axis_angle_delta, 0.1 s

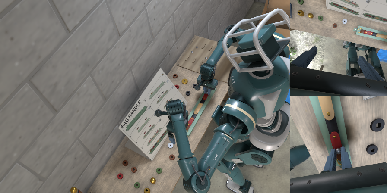R 316 -69 28, 0 1 -100, 100 1 0, 13. L 250 344 293, 0 0 -100, 0 -100 0, 110. Base. Camera -143 828 1493, 44 -39 -81, -83 -53 -19

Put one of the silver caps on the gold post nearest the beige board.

right position: 0.0 0.0 -0.1; gripper: 2.8
left position: 0.0 0.0 0.0
base: 0.0 0.0 0.0
